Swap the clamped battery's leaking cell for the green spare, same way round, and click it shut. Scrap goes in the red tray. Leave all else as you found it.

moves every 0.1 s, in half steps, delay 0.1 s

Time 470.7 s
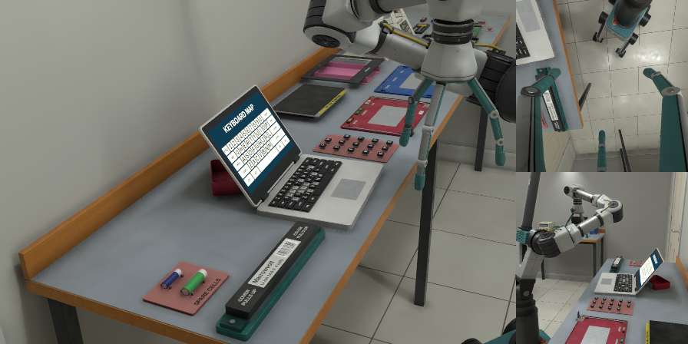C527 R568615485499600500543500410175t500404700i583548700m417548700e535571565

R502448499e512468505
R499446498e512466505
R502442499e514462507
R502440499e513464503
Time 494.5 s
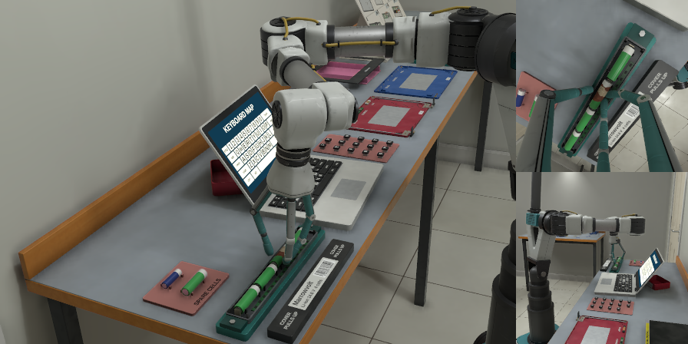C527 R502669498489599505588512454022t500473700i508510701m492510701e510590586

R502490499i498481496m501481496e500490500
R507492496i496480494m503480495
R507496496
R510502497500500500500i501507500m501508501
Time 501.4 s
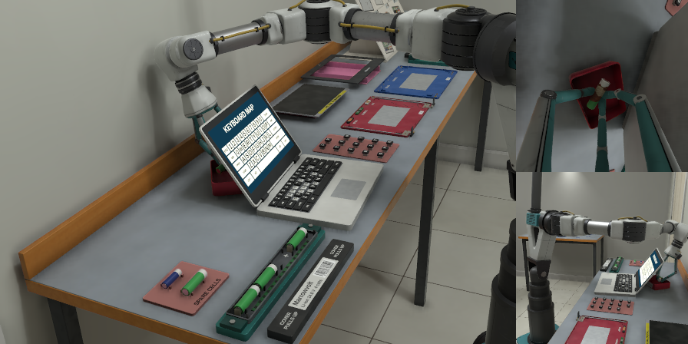C527 R475667594539591487567462437007t500479698i503503698m497503698e534590633

R521518491500506490500
R518516493
R515516496
hold
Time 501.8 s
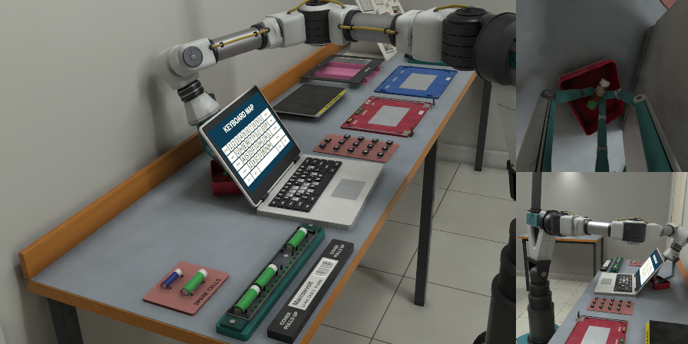C527 R477670593543589486564459435007t500479698i503503698m497503698e534591633

hold
hold
hold
Rt500501499i492495497m508495496
Rt500487500i504502501m496502501
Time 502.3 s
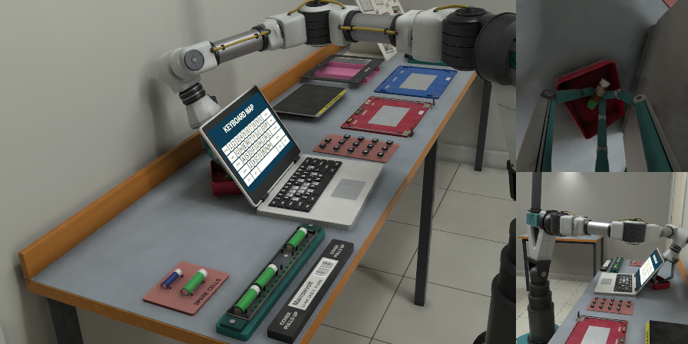C527 R478671593543589486564459435008t500478698i503503698m496503699e534591633

Rt500487500
Rt500487499i503502501
Rt500492500
Rt500498501
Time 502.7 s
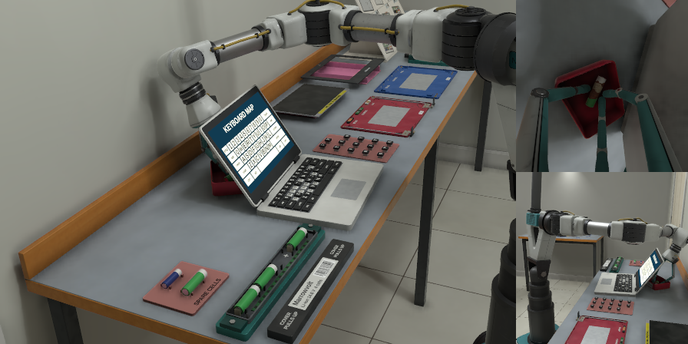C527 R478670593543589486564459435021t500465696i507504699m493504699e534591633

Rt500505503
Rt500507503
R503500497499500498500
R503500497
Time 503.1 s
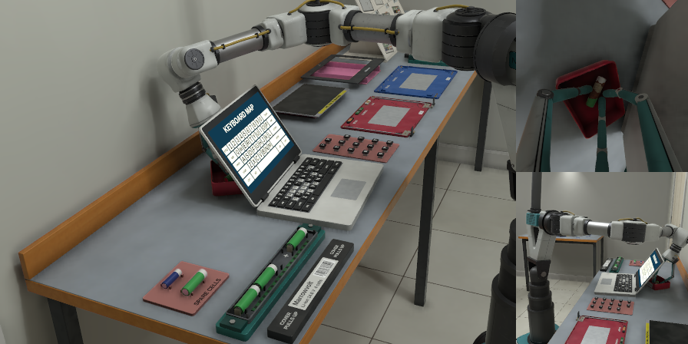C527 R478671593543589486564459435016t500473699i507504700m493504699e534591633

hold
hold
R499490498
R493480501500498503500
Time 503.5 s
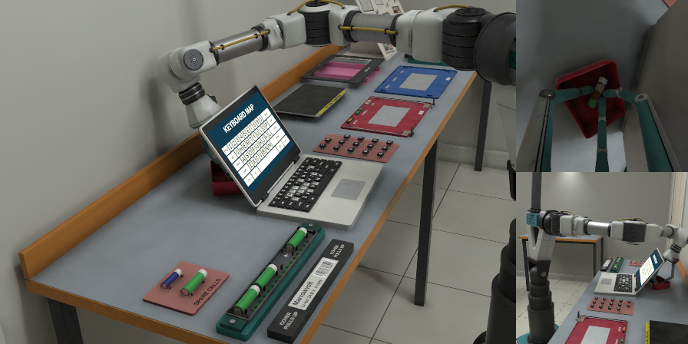C527 R478671593543589486564459435016t500474699i507504700m493504699e534591633

R483470504500496510500
R475462507501492517500
R469454512502486524500
R466448515500482528500
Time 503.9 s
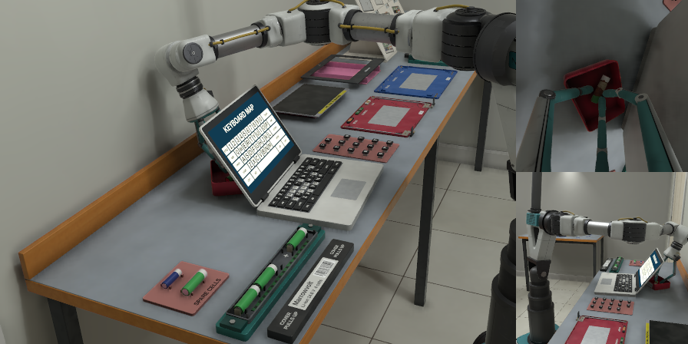C527 R474666594537592487569463437016t500473700i507504700m493504699e534590634

R463444515497480528500
R459444507494480528500
R450450484496480527500e490484490
R440458451497482525500
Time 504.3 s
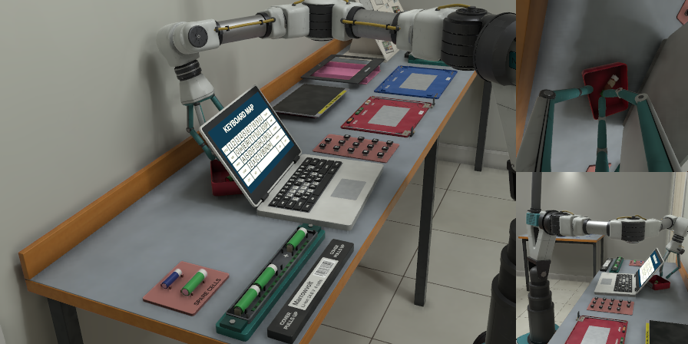C527 R466658596524596489580473446016t500473700i507504700m493504699e536588636

R430472418502486522500
R424482394504490517500
R423492380506494513500
R425498373506496513500
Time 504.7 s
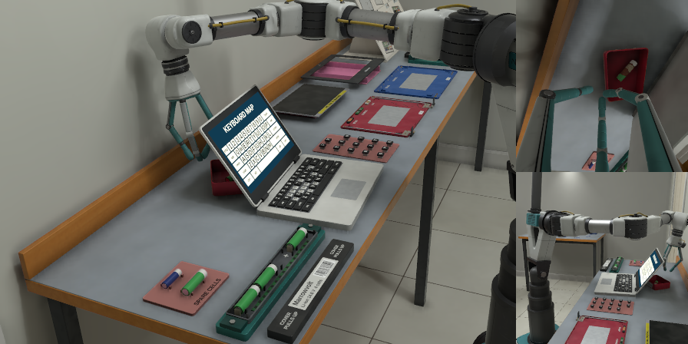C527 R454655582515598491586482451016t500473700i507504700m493504699e528586626

R431500368506496513500e431496394
R440500366506496513500e438494393
R453500360507496512500
R468500356507496512500
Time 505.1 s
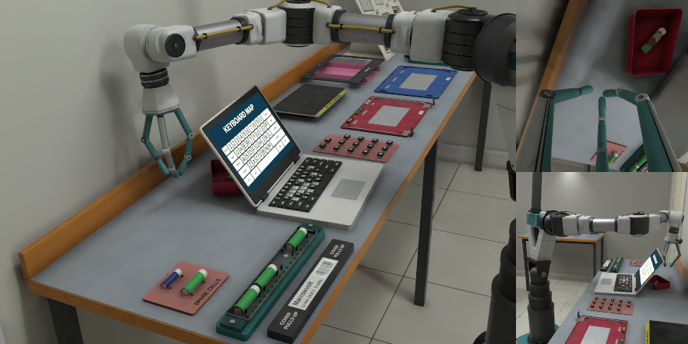C527 R442656562509599495587489453016t500473700i507504700m493504699e518585610

R485502352506498513500
R499504351506498513500
R518504351504498512500e476502424
R532506353504498512500e479500427
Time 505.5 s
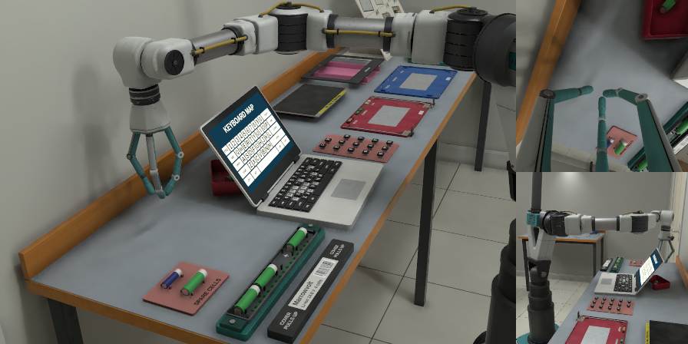C527 R440657539503600499589497454016t500473700i507504700m493504699e512585596

R546508357504498512500e484498436
R555506359504498512500e485502437
R564508363503500510500e485504435
R568506365503500510500e487504433
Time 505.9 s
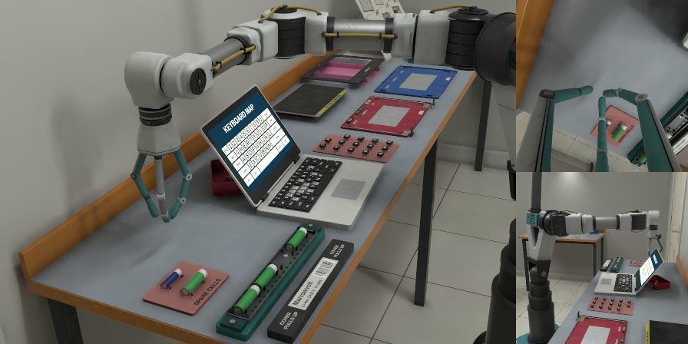C527 R447658517497600502589503454016t500473700i507504700m493504699e510585586

R570506365505500509500e489504424
R572508367505498509500e491504420
R567508373505498509500e494504417
R563512387505498509500e496506423
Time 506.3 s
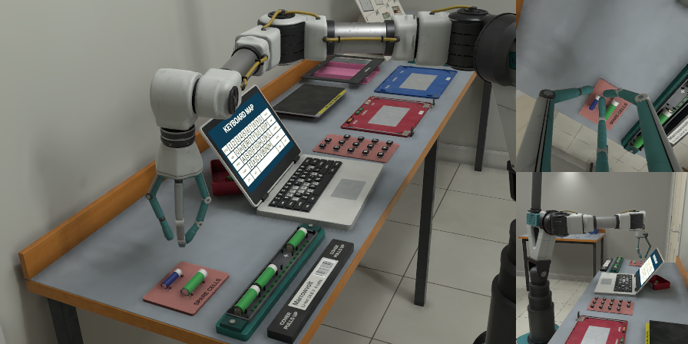C527 R457660496492600504589509455016t500473700i507504700m493504699e508585574

R547514415
R533518445
R517516470
hold
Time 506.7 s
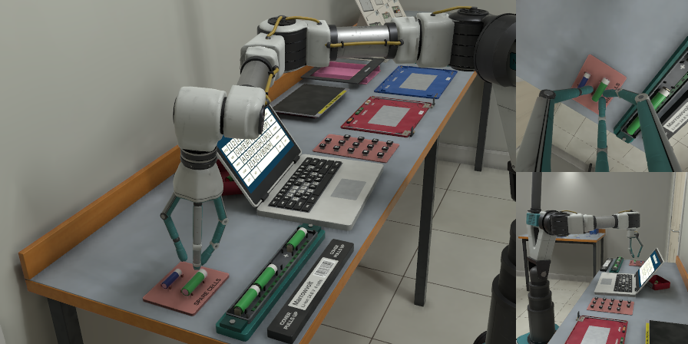C527 R463663485489599506589512456016t500473700i507504700m493504699e508586565

hold
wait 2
R503504500
R503514500498500501500
R503526500
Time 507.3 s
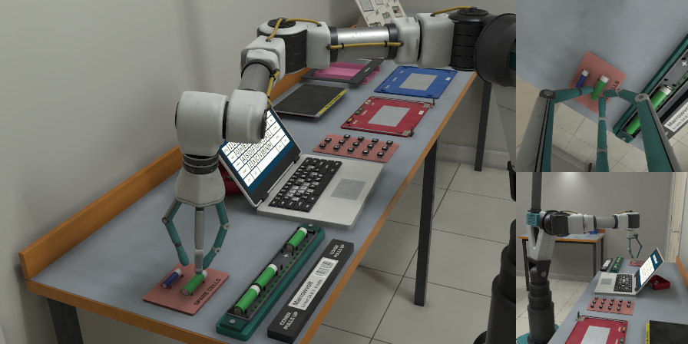C527 R463664485489599505589512456016t500473700i507504700m493504699e508587565

R503532500
R503532500
R503528500
R502522499
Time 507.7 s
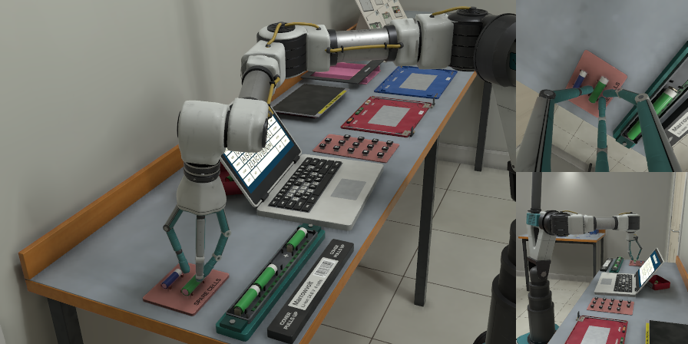C527 R463669485489599505589512455016t500473700i507504700m493504699e508590566

R502518499
R503512500
R503506500
hold
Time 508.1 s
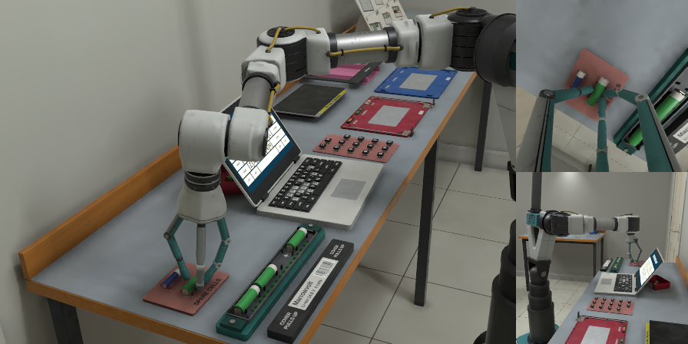C527 R463672485489599505589512455016t500473700i507504700m493504699e508591566

hold
Rt500503500i498499500m502499500
Rt500505500i496498500m504497500
Rt500505500i496497500
Rt500506498i493496497m506496497
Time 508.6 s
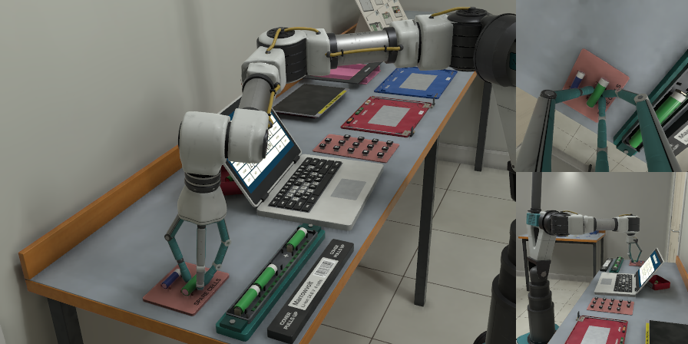C527 R463672485489599505589512455012t500475700i506504700m494503700e508591566

Rt500519493i477487488m522487488
Rt500532488i464479477m536479477
Rt500535486i460476473m540477473
Rm540477474
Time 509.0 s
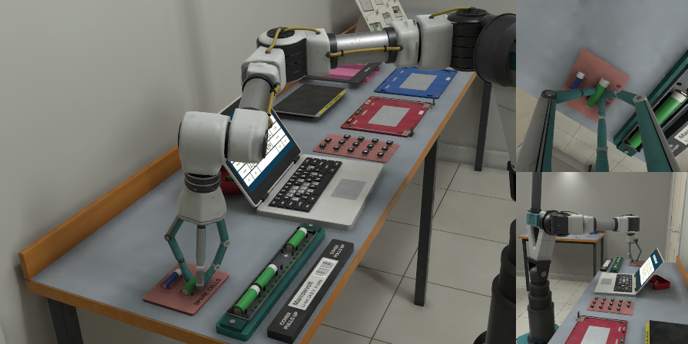C527 R463672485489599505589512455007t500479698i503502698m497502698e508591566

hold
hold
R504488499
R504474499
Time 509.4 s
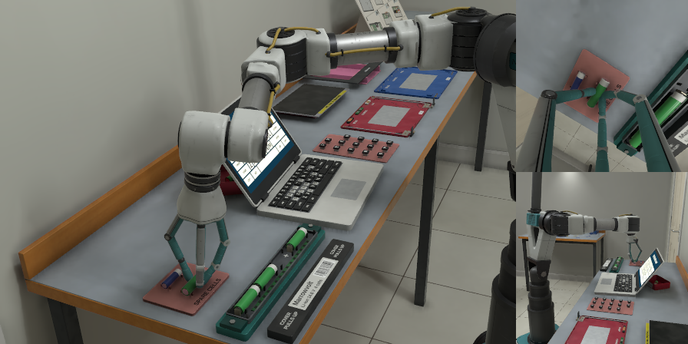C527 R463672485489599505589512455006t500480697i503503699m497503698e508591566

R507450499
R511430501e501466507
R532428507e501462520
R557440516
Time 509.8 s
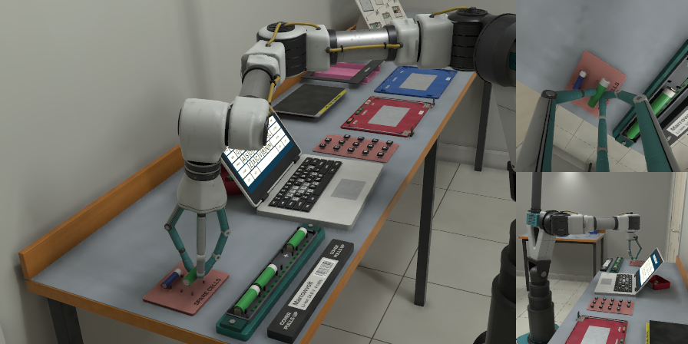C527 R464664485489599505589512456006t500481697i503503699m497503699e508587567

R594462527500502500500
R622480535
R638490542e506494570
R645496544502502499500e507496569
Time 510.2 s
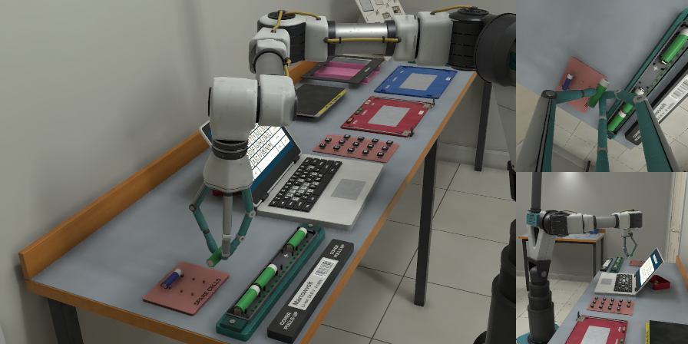C527 R480659490488599504588513455006t500481697i503503699m497503699e509584576

R639502541e507498556
R626508537502504499500e507504546
R592518528
R561524518
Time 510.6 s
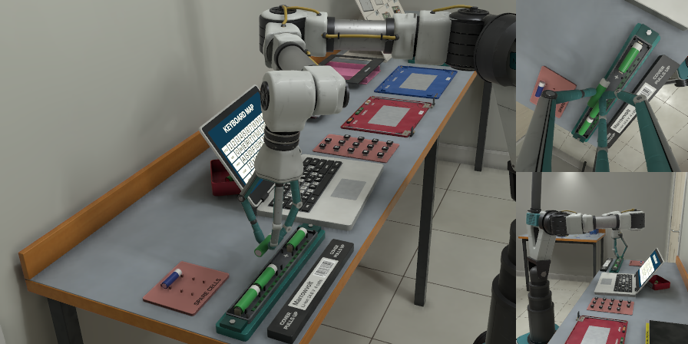C527 R500660496488599505588513454006t500481697i503503699m497503699e510584584

R530522509500500497500
hold
hold
hold
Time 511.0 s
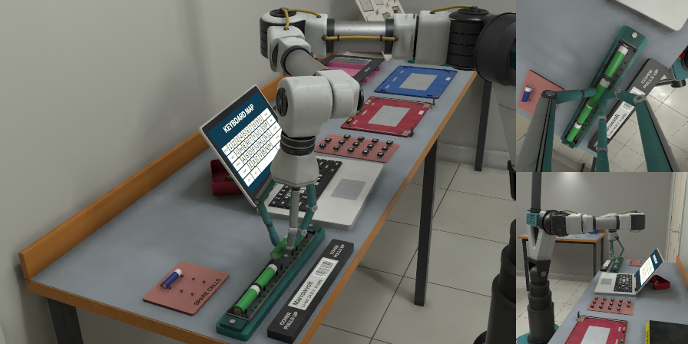C527 R504663497489599505588512454006t500481697i503503699m497503699e510586585

R503498497
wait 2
R502504499501498502500
R500512500
R500518500501496502500
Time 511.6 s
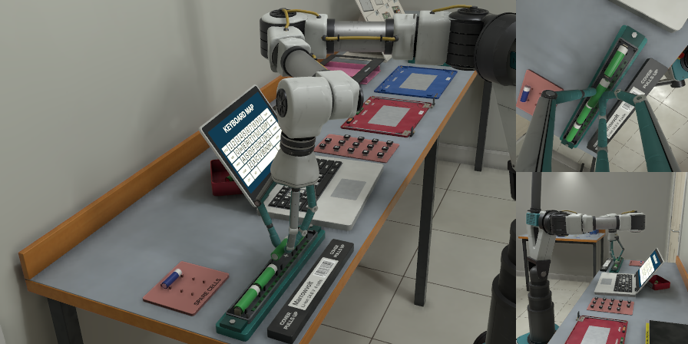C527 R504664497489599505588512454006t500481697i503503699m497503699e510586585

R500518500
R502516499
R502516499500500500500
R502516499
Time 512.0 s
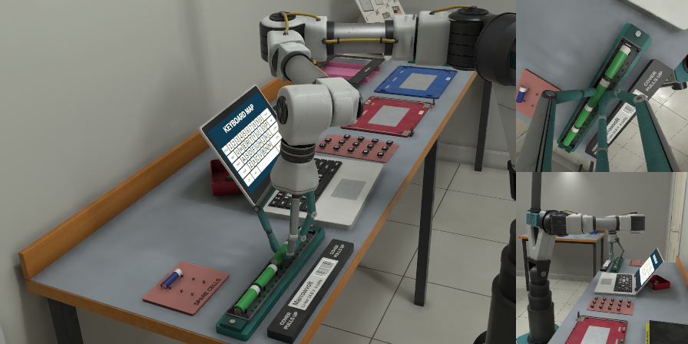C527 R503667497489599505589513455006t500481697i503503699m497503699e510588585

R502518499
R502520499
R502522499
R502522499
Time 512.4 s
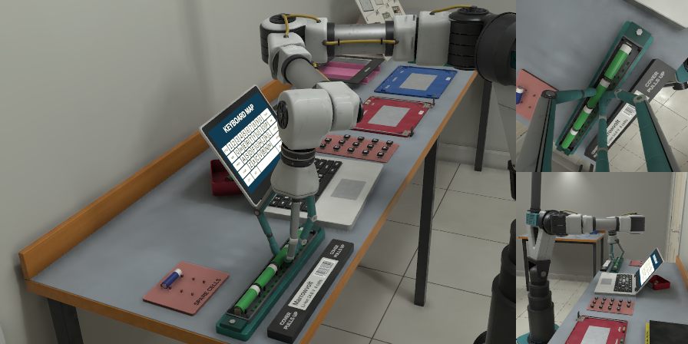C527 R503669497488599505588513455006t500481697i503503699m497503698e510589585

R502522499
R502524499
hold
hold
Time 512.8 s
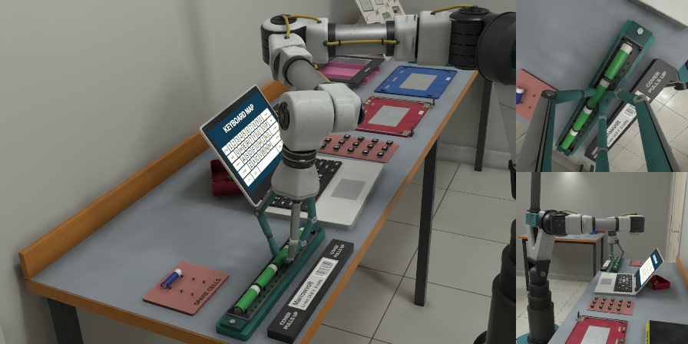C527 R503669497488599505588513455006t500481697i503503698m497503698e510589584

R502522499
R502516499
R502512499
R502506499
R502502499
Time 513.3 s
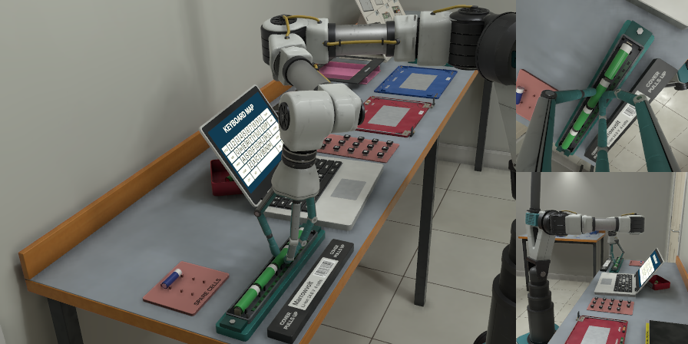C527 R503669497488599505588513455006t500481697i503503698m497503698e510589584

hold
hold
hold
Rt500492500i504501501m496501501
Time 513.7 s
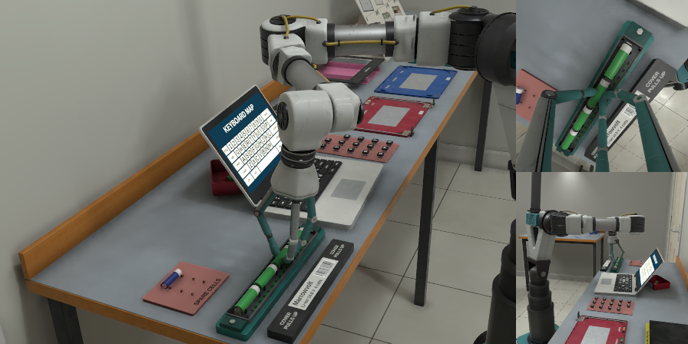C527 R503669497488599505588513455006t500481697i503503699m497503698e510589584

Rt500488500
Rt500487500m496501501
Rt500493500i502500500
R501500502t500504500i503500501m496500501
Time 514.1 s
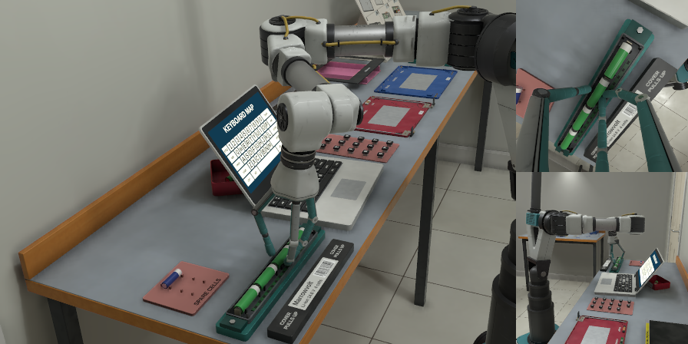C527 R503669497489599505589512455019t500467697i506504699m494504699e510589584

Rt500508500i504500501m495500501
Rt500507500i505500502m493500502
Ri506500502
Ri506500503m494501503
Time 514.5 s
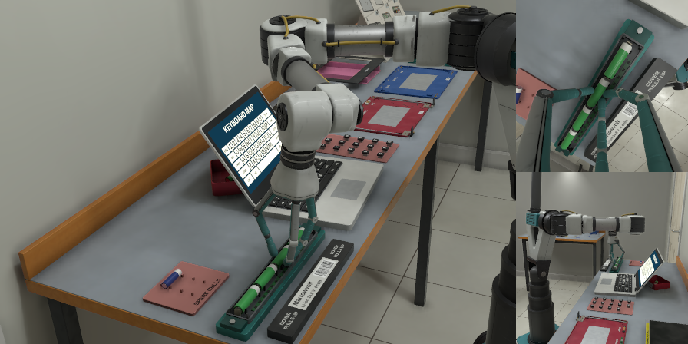C527 R503669497489599505589512455016t500476697i508504700m491504700e510589585

Rm496501502
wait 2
R501492502i500500499m501500499
R501480502i499500500m501500500
R503456500t500499500i501500500m499500500
R505436496t500498500i502500500m498501500e500464497
